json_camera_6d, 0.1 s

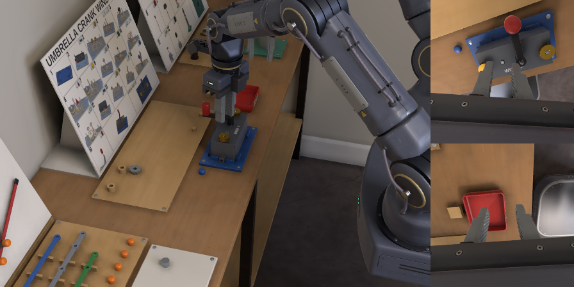R 115 -225 1826, -1 81 59, 97 16 -21, 38. L 22 -68 1625, -2 81 59, 61 -46 65, 25. Base. Camera 1010, 1 -81 -59
{"right": {"position": [0.115, -0.225, 1.826], "rotation": [0.262, -0.570, 0.779, 0.965, 0.163, -0.205], "gripper": 0.038}, "left": {"position": [0.022, -0.068, 1.625], "rotation": [-0.791, -0.373, 0.485, 0.612, -0.458, 0.645], "gripper": 0.025}, "base": [0.000, 0.000, 0.000]}

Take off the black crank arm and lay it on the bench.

{"right": {"position": [0.115, -0.225, 1.826], "rotation": [0.262, -0.570, 0.779, 0.965, 0.163, -0.205], "gripper": 0.038}, "left": {"position": [0.034, -0.087, 1.637], "rotation": [-0.938, -0.216, 0.270, 0.346, -0.547, 0.762], "gripper": 0.025}, "base": [0.000, 0.000, 0.000]}
